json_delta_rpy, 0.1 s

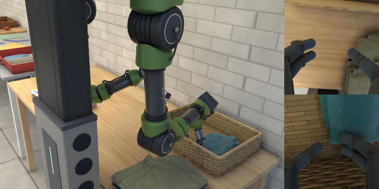R 446 -98 43, 0 -8 -100, 0 -100 8, 30, tips 0 -24 146, 12 23 147, -12 23 146. L 314 15 145, 0 0 -100, 0 -100 0, 54, tips 0 36 145, 12 -35 146, -12 -35 146. Base. Camera -437 -808 777, 57 71 -41, 78 -62 2

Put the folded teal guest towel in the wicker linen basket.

{"right": {"position": {"x": 1.3, "y": -0.4, "z": -3.2}, "rotation": {"roll": -0.5, "pitch": 0.1, "yaw": 0.4}}}
